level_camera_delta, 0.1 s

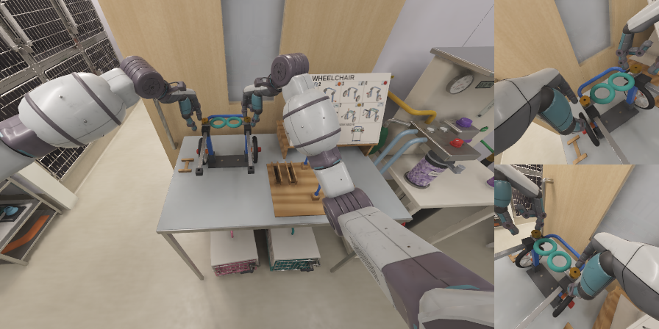R 8 409 637, -19 98 -7, -47 -3 88, 27, tips 21 24 153, 22 89 154, 9 54 93. L -200 409 616, 20 98 0, -12 3 -99, 27, tips 21 -24 153, 22 -89 155, 8 -54 93. Head -3 47. Camera 1536, 0 73 68, 100 0 0

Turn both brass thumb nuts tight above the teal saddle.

R493500484501500500501t500500500i500502500m500500500 L504499485500500500501t500500500i499498500m500500500
